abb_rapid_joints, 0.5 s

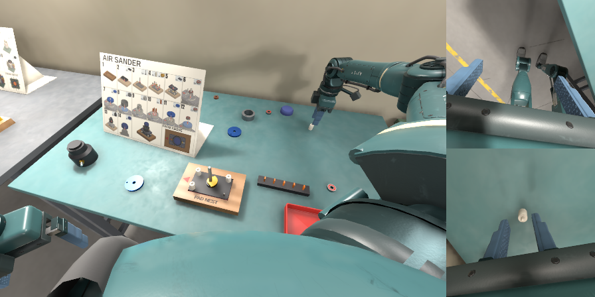R joints 82 71 -105 47 -77 71 -69, 418 -658 54, 0 -1 -100, -69 72 -1, 34. L joints 102 58 -107 135 -89 81 -104, 318 200 154, -1 0 -100, 0 -100 0, 110. Torso joints 460. Base. Head -30 48. Camera 98 -39 526, 58 -33 -74, -50 -87 0
T_ROB_R: MoveAbsJ [81.5,70.8,-104.8,47.3,-76.7,71.1,-68.8], vmax, fine, tool0;
T_ROB_R: g_MoveTo 34.5;
T_ROB_L: MoveAbsJ [102.5,58.2,-106.9,134.8,-89.3,81.2,-104.3], vmax, fine, tool0;
T_ROB_L: g_MoveTo 110.0;
Set_torso [460.4];
Set_base [0.0,0.0,0.0];
Set_head [-30.0,48.0];

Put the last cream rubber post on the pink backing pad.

T_ROB_R: MoveAbsJ [76.6,68.8,-104.7,45.3,-74.2,67.2,-69.5], vmax, fine, tool0;
